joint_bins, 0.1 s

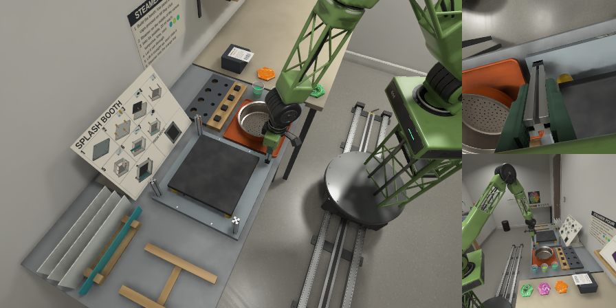R joints -16 43 122 0 15 42, 701 179 110, 0 0 -100, 43 90 0, 19. Torso joints 728. Base. Camera 865 722 938, -2 -54 -84, -100 0 2

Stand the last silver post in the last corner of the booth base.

128 129 128 128 127 128 0 128 128 128 128
